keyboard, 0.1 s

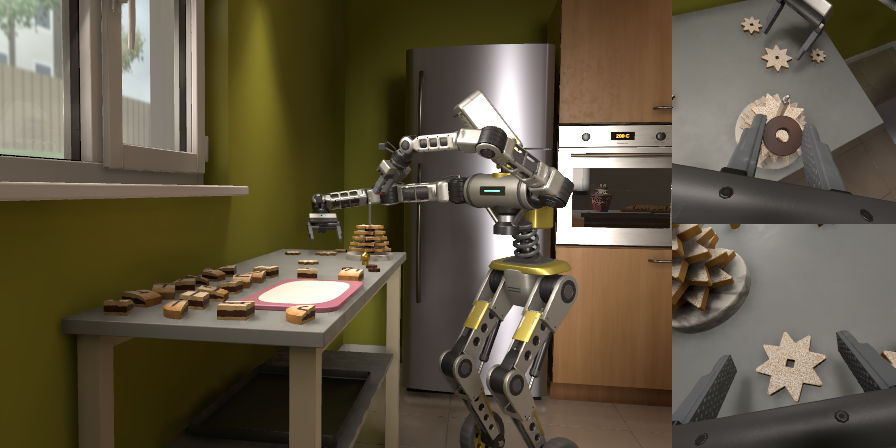R -37 190 2512, 15 64 -75, -98 0 -20, 98. L 157 2 2328, -45 74 50, 74 0 67, 34. Base. Camera 1072, 0 5 100, 100 -1 0

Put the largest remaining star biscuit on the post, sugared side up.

R> d1 f13 s3 L> a9 f1 w11 x2
